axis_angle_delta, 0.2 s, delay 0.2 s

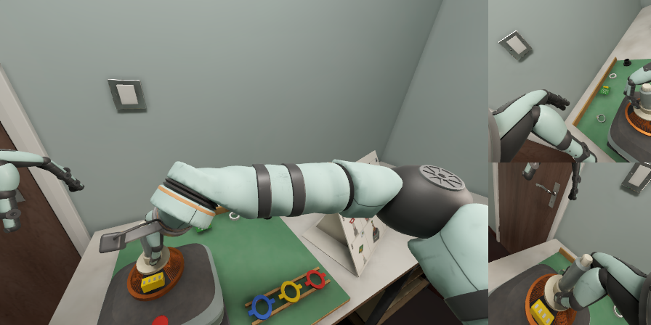R 471 164 975, -16 25 -96, 84 54 0, 24, tips 14 20 104, 20 57 105, 5 56 105. L 479 313 1087, 0 -17 -98, -100 0 0, 81, tips 13 10 103, 18 -89 104, 3 -90 105. Base. Head -2 7. Camera 248 -1 1263, 91 -4 -41, -4 -100 1

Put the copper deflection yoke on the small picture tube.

right position: 0.0 0.0 0.0; rotation: -0.63 0.74 -0.24 0.1; gripper: 3.2; thumb: 0.0 -0.5 0.0; index: 0.0 0.5 0.0; middle: 0.1 0.5 0.0
left position: 0.0 0.0 0.0
base: 0.0 0.0 0.0
head: 0.0 0.1
